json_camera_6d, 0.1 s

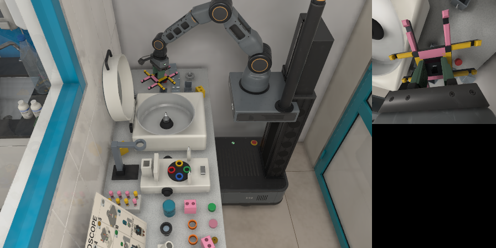R -145 -266 1642, -12 72 69, -61 -60 52, 32. Base. Camera 1228, 0 -67 -75
{"arm": {"position": [-0.145, -0.266, 1.642], "rotation": [-0.783, 0.358, -0.509, -0.611, -0.595, 0.521], "gripper": 0.032}, "base": [0.000, 0.000, 0.000]}

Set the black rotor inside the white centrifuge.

{"arm": {"position": [-0.119, -0.224, 1.599], "rotation": [-0.608, 0.489, -0.626, -0.790, -0.454, 0.413], "gripper": 0.000}, "base": [0.000, 0.000, 0.000]}
